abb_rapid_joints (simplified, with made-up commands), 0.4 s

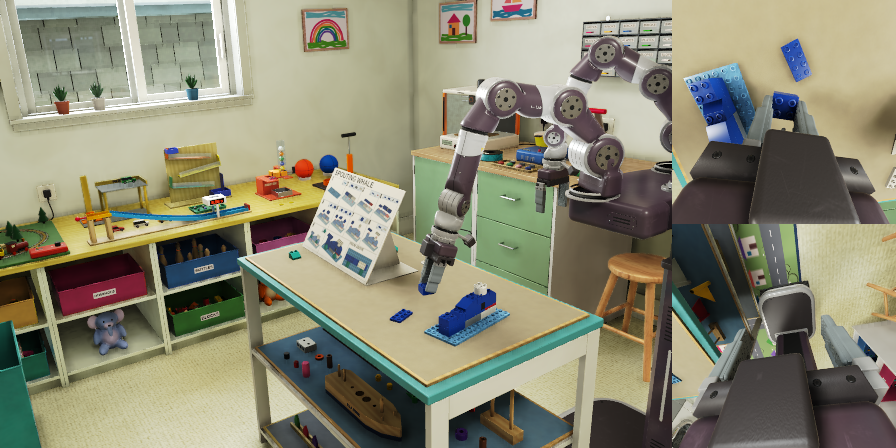R joints -30 27 20 114 0 20 30, 349 -22 165, 0 0 -100, 0 -100 0, 94. L joints 65 38 30 97 39 -3 -31, 236 583 97, 10 30 -95, 96 -29 1, 30. Torso joints 741. Base. Camera -860 1507 731, 82 -49 -31, -53 -85 -5
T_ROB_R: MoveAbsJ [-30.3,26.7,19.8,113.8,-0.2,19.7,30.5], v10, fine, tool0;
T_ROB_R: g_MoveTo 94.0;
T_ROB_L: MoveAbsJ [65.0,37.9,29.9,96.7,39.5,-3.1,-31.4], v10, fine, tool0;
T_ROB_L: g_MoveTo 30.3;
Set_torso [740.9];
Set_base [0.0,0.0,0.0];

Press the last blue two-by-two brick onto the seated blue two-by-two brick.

T_ROB_R: MoveAbsJ [-30.4,26.7,19.8,113.8,-0.2,19.7,30.6], v10, fine, tool0;
T_ROB_L: MoveAbsJ [75.9,45.9,12.0,109.0,56.3,-7.3,-35.9], v300, fine, tool0;
T_ROB_L: g_MoveTo 0.2;
